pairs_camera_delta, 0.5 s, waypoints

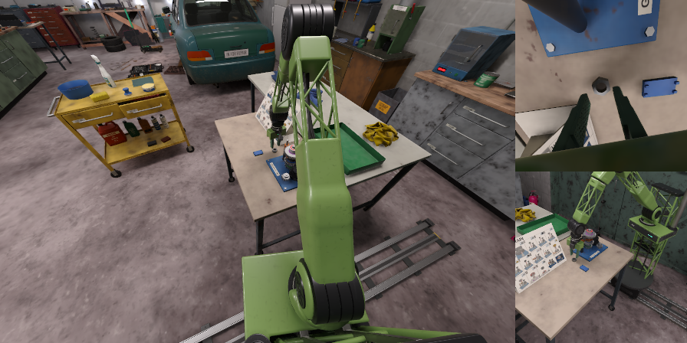R 115 -166 1126, 0 65 76, -88 36 -30, 39. Base. Camera 793, 0 -65 -76

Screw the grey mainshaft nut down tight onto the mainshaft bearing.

position x=+0 y=+27 z=+32 rotation rx=+0.0 ry=-0.7 rz=+0.0 | base forward=+0 left=+0 turn_left=+0.0
